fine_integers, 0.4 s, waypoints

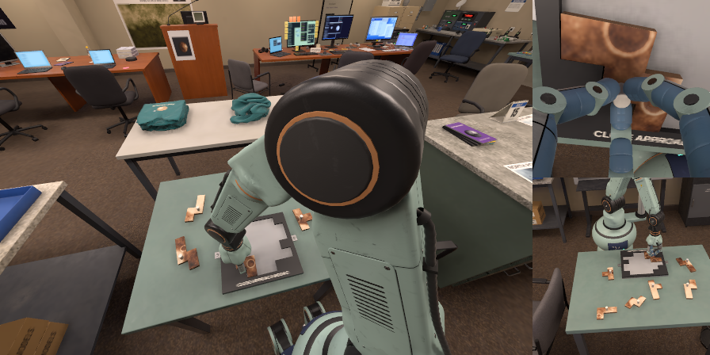R 287 182 36, 0 -3 -100, -47 -88 2, 6, tips 0 -10 145, 9 5 145, -10 6 145. Base. Camera 49 180 663, 65 -26 -71, -37 -93 0
28673,18235,3572,30215,-7631,49,564,0,-999,14512,925,523,14522,-1033,581,14518,0,0,0

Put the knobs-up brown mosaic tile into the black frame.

28674,18235,3574,30234,-7711,56,1360,0,-1450,14562,1310,767,14562,-1424,805,14562,0,13,0
